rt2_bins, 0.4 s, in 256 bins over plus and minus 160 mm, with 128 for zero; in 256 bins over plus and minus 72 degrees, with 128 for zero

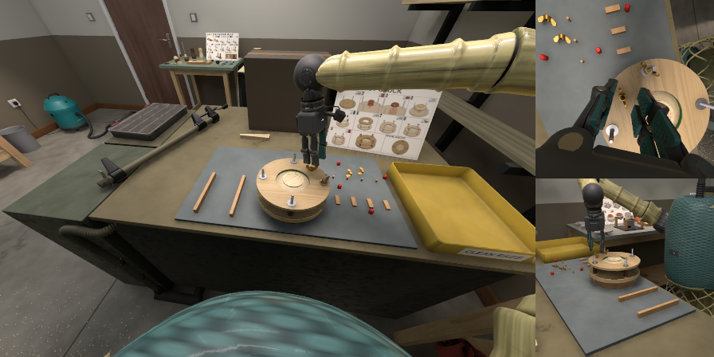R 616 -76 174, -13 -20 -97, -85 53 1, 34. Camera 132 11 517, 72 10 -69, 13 -99 0

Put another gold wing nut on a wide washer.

0 129 129 121 147 116 181 178
